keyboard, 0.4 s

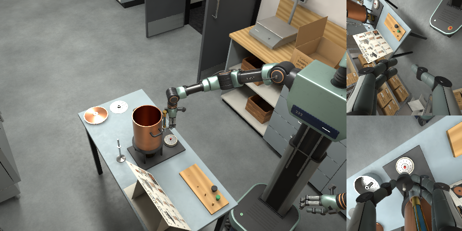R 35 1384 1240, 0 100 0, 11 0 -99, 29, tips 0 -24 145, 12 21 147, -12 23 146. L 597 1155 573, -52 82 24, 79 57 -22, 28, tips 0 23 145, 12 -22 147, -12 -22 146. Base. Camera 2363, 2 73 69, 100 -3 0

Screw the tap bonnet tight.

R> f1 e12 x16 thumb 0 6 -2 index 0 -4 -1 middle 0 -4 -1
